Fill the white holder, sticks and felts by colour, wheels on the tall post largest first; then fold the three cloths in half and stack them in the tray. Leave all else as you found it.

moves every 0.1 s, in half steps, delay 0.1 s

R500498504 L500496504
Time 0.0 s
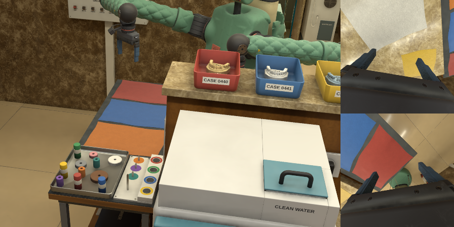C530 R459710756500600500430500571110e425673877 L572706654500600500430500571110e691670693

B500498501
B501494504
B503489509
B505483514
B506476518
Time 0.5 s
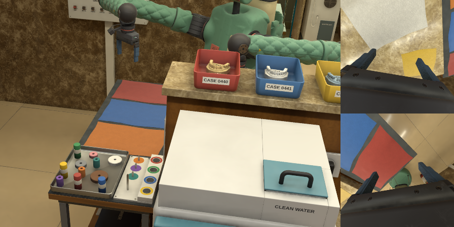C530 R459710755500600500428500570110e423673876 L573706655500600500429500570110e691670695

B508470523
R500496504 B510464527
B511460530
B512454535
B514449539
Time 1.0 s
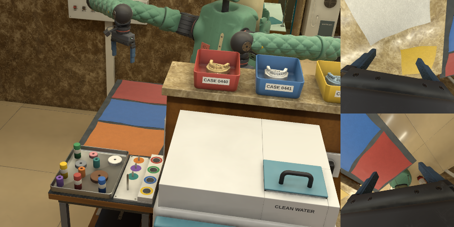C530 R454710751500600500423500564110e408673869 L576706661500600500423500564110e690670711

B515446542
B516442545
B517439547
B519434550
B519432552
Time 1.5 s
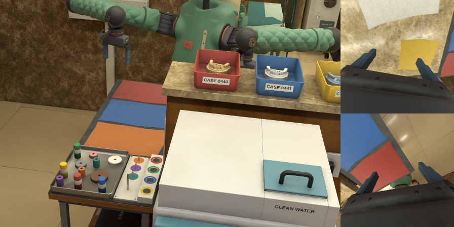C530 R447710742500600500413500550110e384673851 L582706673500600500413500550110e687670740

B520431553
B521427556
B522426557
B522425558
B522426557
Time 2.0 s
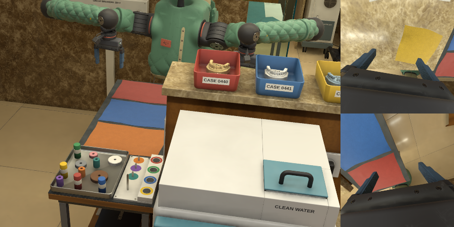C530 R440710729500600500405500531110e357673824 L586706689500600500405500531110e676670775

B521427556
B521428555
B521429555
B521429555
B519433552
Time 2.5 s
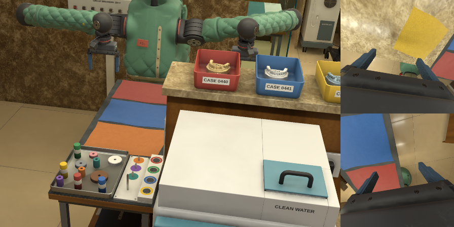C530 R435710715500600500401500511110e335672791 L587706706500600500401500511110e657670808

B519433551
B517438547
B516442544
B516445543
B514450539
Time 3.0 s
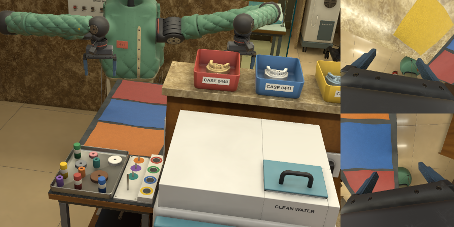C530 R434710703500600500400500494110e322672759 L585706720500600500400500494110e636670834

B513454536
B511460531
B509465527
B507470523
B506476518
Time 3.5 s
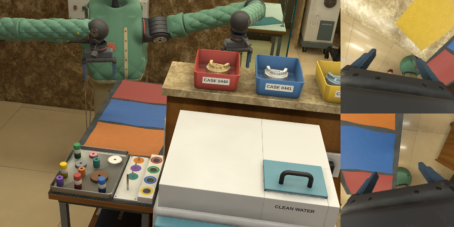C530 R434710694500600500402500482110e316672736 L582706729500600500402500482110e619670849

B505482514
B503488509
L500498502 B502494505
hold
hold
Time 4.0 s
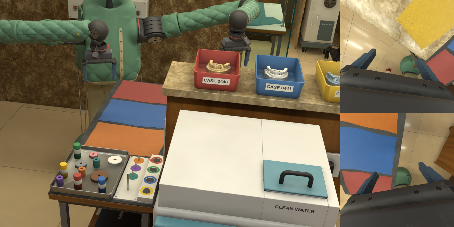C530 R435710692500600500402500479110e315672728 L581706732500600500402500479110e612670854

hold
hold
hold
B501498501
B502494504
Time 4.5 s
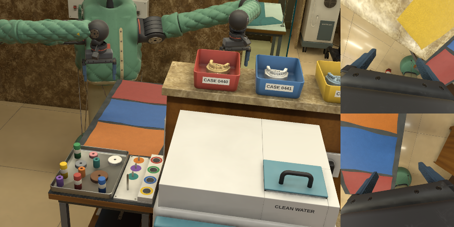C530 R435710692500600500402500479110e315673728 L581706732500600500402500479110e612670854

B504489508
B506483512
B509478516
B511473520
B513467524
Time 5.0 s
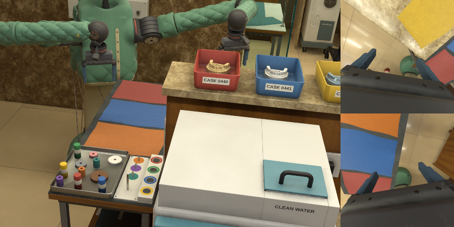C530 R435710688500600500403500475110e313673720 L580706734500600500403500475110e606670856

B515462527
B517457531
B519452535
B521449537
B523445540
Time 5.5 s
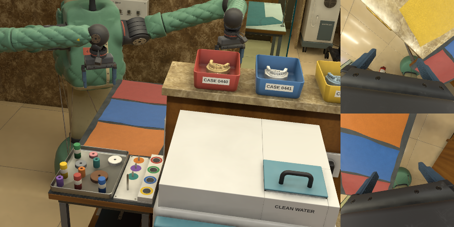C530 R436710678500600500406500465110e312673697 L576706738500600500406500466110e590670862

B524442542
B526439545
B527436546
B528434548
B528433549
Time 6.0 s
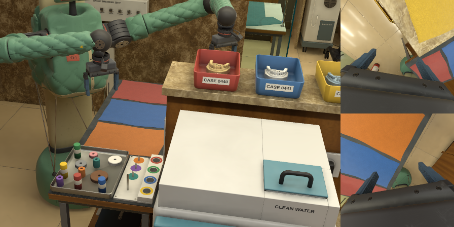C530 R441710662500600500413500451110e315673662 L570706744500600500413500451110e563670868

B529430551
B529430551
B531428552
B531428552
B530429551
